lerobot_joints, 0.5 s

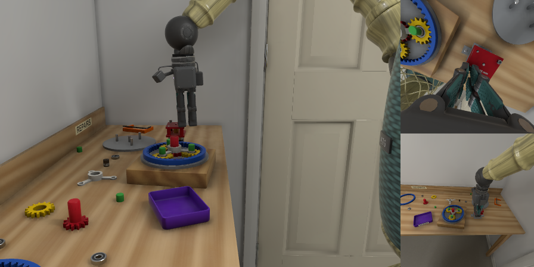R joints 150 28 17 118 -45 -51 17, 632 -256 93, -5 -1 -100, 32 -95 0, 7. Torso joints 495. Camera 392 642 295, 21 -94 -25, -98 -22 0
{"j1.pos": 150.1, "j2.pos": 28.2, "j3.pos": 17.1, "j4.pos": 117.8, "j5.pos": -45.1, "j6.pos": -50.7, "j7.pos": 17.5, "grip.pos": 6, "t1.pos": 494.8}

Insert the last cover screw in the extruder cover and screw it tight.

{"j1.pos": 152.9, "j2.pos": 14.5, "j3.pos": 7.0, "j4.pos": 117.5, "j5.pos": -21.5, "j6.pos": -40.3, "j7.pos": 66.7, "grip.pos": 0, "t1.pos": 494.1}
